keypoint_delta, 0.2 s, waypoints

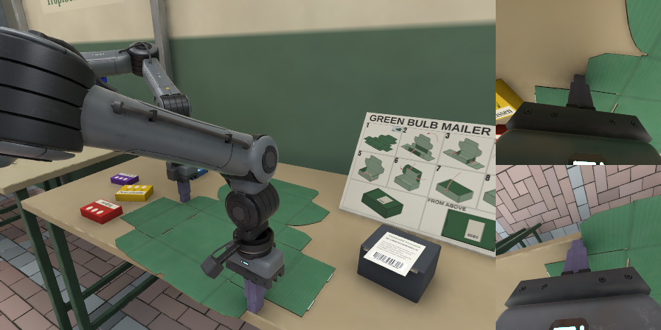R 3 445 428, 1 100 -1, -79 1 62, 0. L -211 445 856, 0 100 0, 79 0 -62, 0. Base. Camera 458, -1 37 93, 100 3 0

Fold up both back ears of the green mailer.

R501488494 L498488505505500497498500502 B500500500
